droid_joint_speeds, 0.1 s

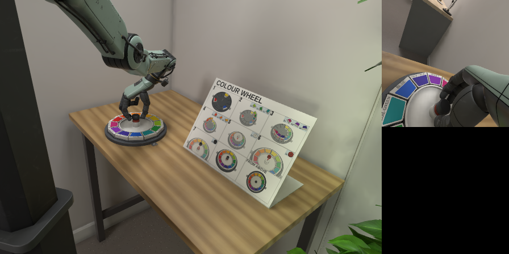R joints 3 39 39 32 -96 -120, 625 70 72, 1 0 -100, -42 91 0, 37, tips 19 28 149, 31 84 150, 8 84 150, -13 48 79. Torso joints 843. Base. Camera -385 -396 615, 86 19 -47, 25 -97 5

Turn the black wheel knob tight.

[0.01, 0.09, -0.19, -0.03, 0.01, -0.14, 0.68, 0.000, 0.000, 0.000, 0.000, 0.000, 0.000, 0.000, 0.000, 0.000, 0.000, 0.000, 0.000, 0.000, 0.000, 0.000, 0.00]
